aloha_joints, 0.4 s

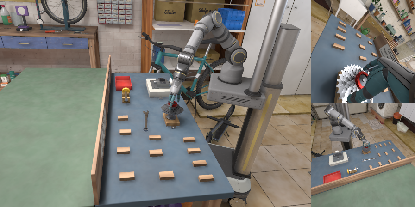R joints -19 40 46 98 -39 23 7, 319 449 898, 0 -5 -100, 26 97 -5, 49, tips 13 -2 104, 13 82 105, 5 37 62. Torso joints 531. Base. Camera 181 1316 1377, 22 -85 -48, -96 -28 6
[-0.337, 0.706, 0.807, 1.702, -0.681, 0.396, 0.116, 0.60, 0.013, -0.002, 0.104, 0.013, 0.082, 0.105, 0.005, 0.037, 0.062, 0.531, 0.000, 0.000, 0.000]

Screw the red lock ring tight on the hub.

[-0.185, 1.248, 1.296, 1.233, -0.611, 1.066, -1.068, 0.62, 0.012, -0.003, 0.104, 0.013, 0.082, 0.105, 0.005, 0.037, 0.062, 0.531, 0.000, 0.000, 0.000]
